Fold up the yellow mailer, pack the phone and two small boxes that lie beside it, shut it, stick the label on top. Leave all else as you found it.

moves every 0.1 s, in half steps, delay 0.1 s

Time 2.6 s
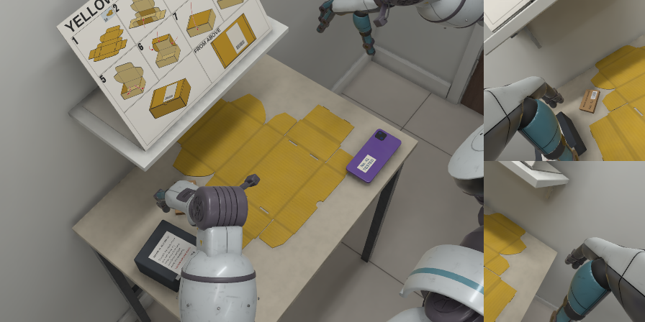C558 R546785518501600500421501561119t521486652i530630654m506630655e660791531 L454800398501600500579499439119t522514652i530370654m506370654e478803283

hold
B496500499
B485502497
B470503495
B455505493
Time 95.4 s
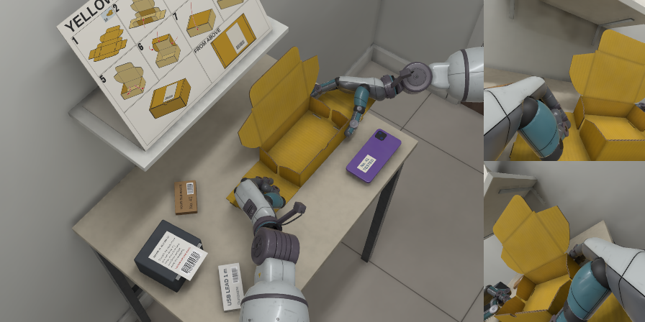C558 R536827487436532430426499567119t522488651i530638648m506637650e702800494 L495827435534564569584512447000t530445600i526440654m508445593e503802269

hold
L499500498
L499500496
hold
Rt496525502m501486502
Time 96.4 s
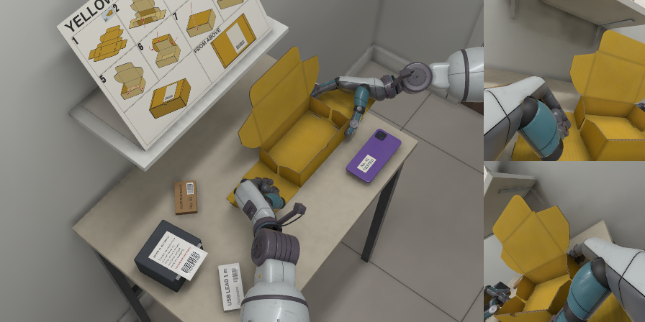C558 R536828487436531430426500567119t523489651i531638648m507638650e702799494 L494826433533564570585513448000t530445600i526440654m508445593e504802267

R500500500 L439480417516480510500e532496420
R500496500495500504500 L445492430513482508500
R503490501490500508500 L456510443509486508500
R505486503485498511500 L471534463503492508500
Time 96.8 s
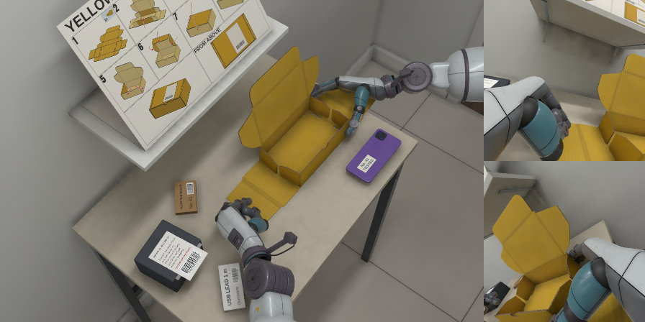C558 R536827487436531429426500567119t521489651i530639648m506638650e702800494 L481822417519558579590523462000t530445600i526440654m508445593e510802251

R505484503487498511500t499524502m500485503 L483550480497498505500
R503492503490500508500 L497550497
L501538504
R502498499499500503500t500524503i499486504 L504522505
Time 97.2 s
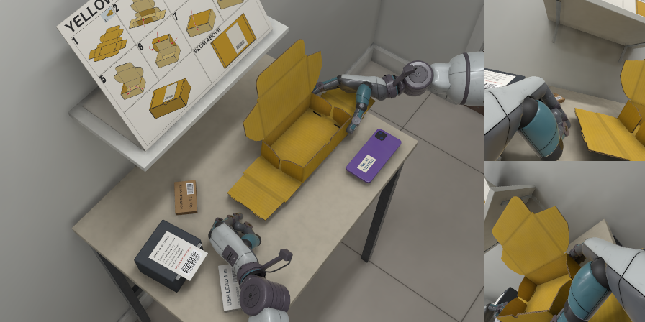C558 R537824487435521427425501566119t520489651i530639648m506638650e704807491 L477830412515559580590526464000t530445600i526440654m508445593e514805247

hold
hold
hold
Rt502525503i499487504
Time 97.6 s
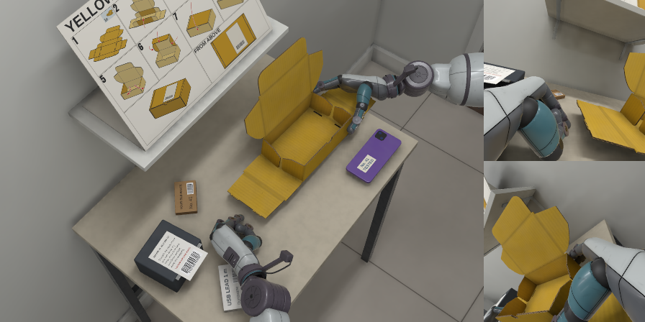C558 R537824487435520427425501566119t520488651i530637648m506638650e704808490 L477833412515558580590526465000t530445600i526440654m508445593e514807248

hold
hold
R501498497
R501496497 L500498500
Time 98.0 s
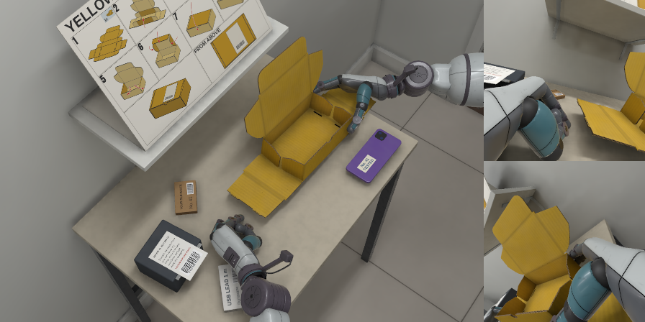C558 R537824487435520427425501566119t521488651i530637648m506637650e704808490 L477833412514559580590526465000t530445600i526440654m508445593e514807248

hold
hold
hold
Rt500523503i499488504m500487502 L509500510
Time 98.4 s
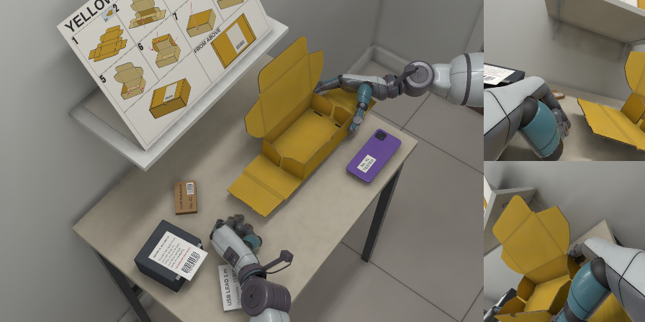C558 R537824487435520427425501566119t522488651i530637648m506637650e704808490 L477832412514559580590526465000t530445600i526440654m508445593e514807248

Rt500521503m500488502 L520500521e497512516
Rt500519503i499489504m500489502 L523496526e496514520
Rt500518503 L519490525e494510519
Rt499517503i500490504m500490502 L517476520e492500515
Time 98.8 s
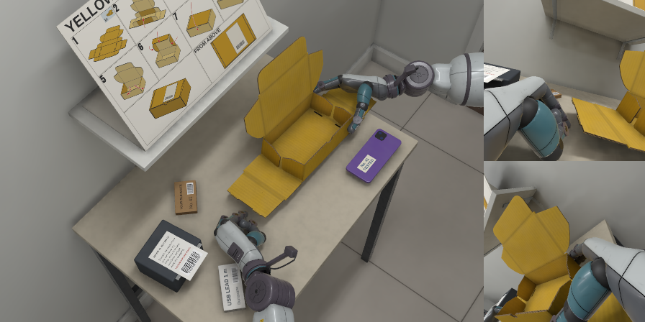C558 R537824487435520427425501566119t522488651i529638648m505637650e704808490 L480832415515559580590526465000t530445600i526440654m508445593e514809250

Rt499517503 L514460518e488490515
R500502500502500499500m501492502 L512446517e484478516
R499510498505500496500t500517503 L513446521497504499500e480472517
R499510498506500494500 L514444523496508495500i500501500
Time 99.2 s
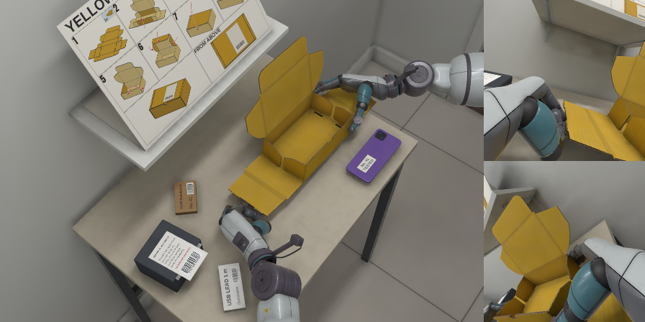C558 R537824487435520427425500566119t521486650i529637649m505636651e704808490 L483825419515559580590526465000t530445600i526440654m508445593e511807253

R499510496506500494500 L516446529494510494500
R499512496508500493500 L515450533491512492500
R497512497508500493500 L517454539487516494500i500501500
R496510495510498492500 L518456542485518494500
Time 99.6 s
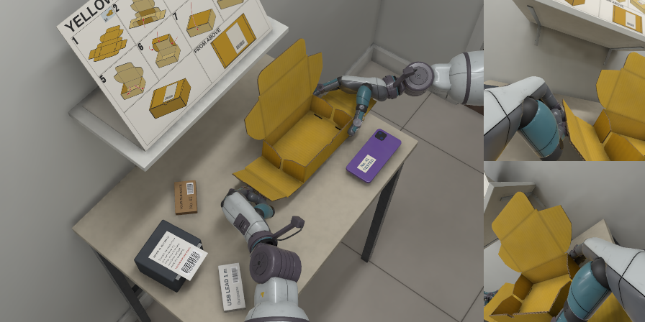C558 R537826487436526428426500567119t522486650i529638649m506637651e704804492 L487815424522561576588521458000t530446600i526440654m508445593e507801258

R496508495511498490500 L521458546484516495500
R499506496t499518503i500488504m499490502 L524464547482514496500
R500504500t499519504 L527468550480514498500i500501500e472464568
L530474551479514501500
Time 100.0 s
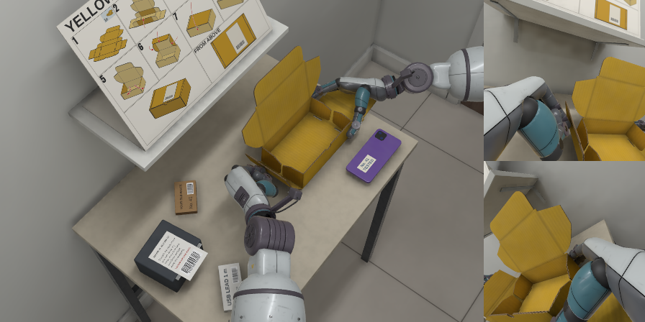C558 R536827486437533430425500567119t522486650i530637649m507637651e703798494 L491807433532567567584513447000t530445600i526441653m508445593e501793269

L530476553477512501500i500501500
L533484554473512502500i500501500
L530486553476512504500
L520494535484508503500
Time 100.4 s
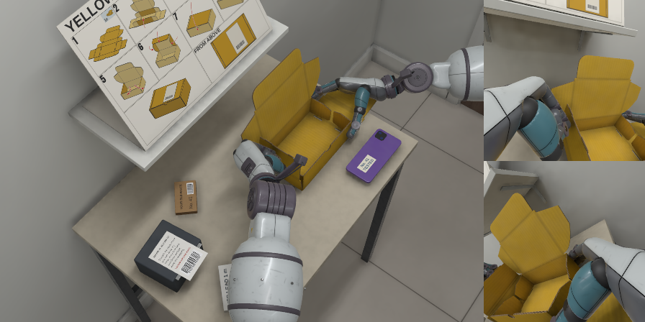C558 R536827486438534429425500566119t522486651i530637649m507636651e702798494 L498803442537577552578504438000t530445600i526440654m508445593e496787285

L508498512492502501500
L500500500
hold
hold
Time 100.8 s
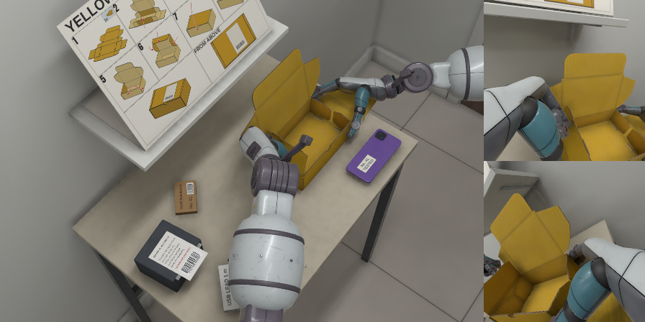C558 R536827486438534430425500566119t522486651i530637649m507636651e702798494 L500802446538581545576500435000t530446600i526440654m508445593e495785292

hold
hold
L521506514489498510500e495484531
L541512529477496520500e493470568
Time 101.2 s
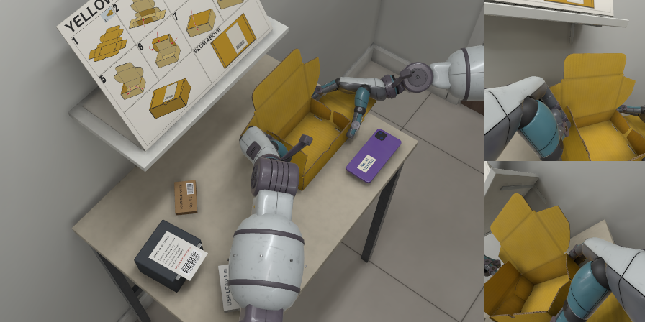C558 R536827486438534430425500566119t522486651i530637649m507636651e702798494 L500802446538581545576500435000t530446600i526441654m508445593e495785293

L551516540469496527500
L542524539467498528500
L535528535467498528500
L527534531467500528500
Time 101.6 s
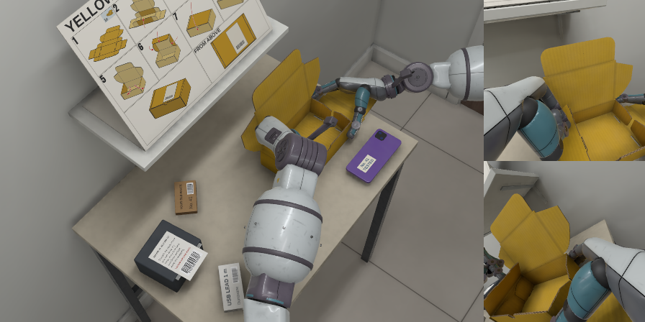C558 R536827486438534429425500566119t522486651i530637649m506636651e702798494 L508806452524592530578500437000t530446600i526440654m508445593e494779307

L522540529467500528500e509468590
L518548523466500526500
L511552513466498526500
L504556505467500528500
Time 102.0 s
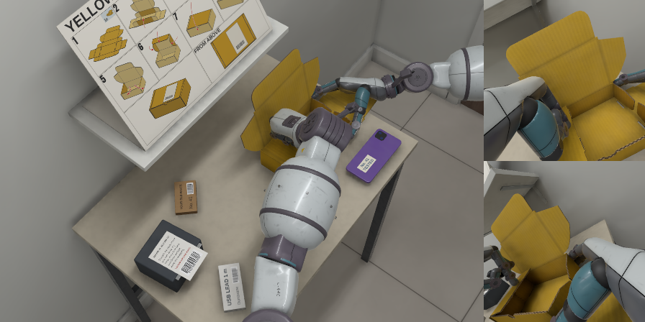C558 R536827486438534429425500566119t522486651i530637649m506636651e702798494 L511814456507599509578501437000t530446600i526441654m508445593e496774324

L498552501465500528500
L497548497465500528500e519482563
L494538496466498526500e518476561
L494532494468500525500e519478557
